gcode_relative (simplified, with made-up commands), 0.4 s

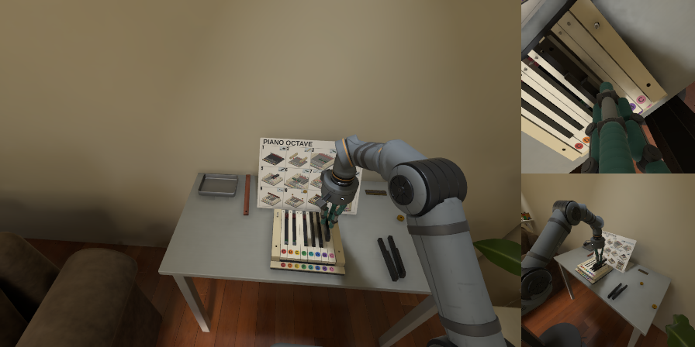R 544 -17 130, -1 0 -100, 0 -100 0, 18. Base. Camera 24 176 799, 74 6 -67, 8 -100 0

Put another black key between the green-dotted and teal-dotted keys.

G91 G1 X8.2 Y55.2 Z-22.7 A0.1 B-0.1 C-0.4 S10.8
